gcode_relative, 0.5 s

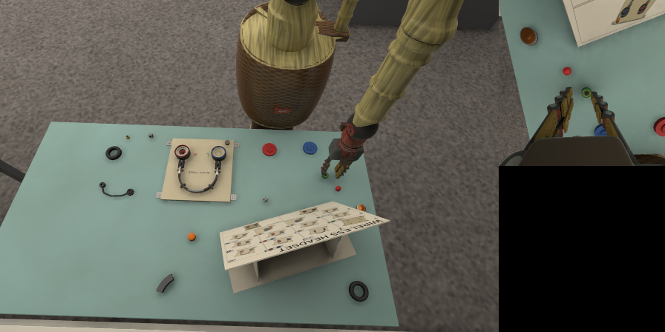R 417 186 45, 0 0 -100, 0 -100 0, 39. Base. Camera 851 -122 887, -47 1 -88, -3 100 2

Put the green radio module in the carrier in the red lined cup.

G91 G1 X0.5 Y-8.1 Z-20.9
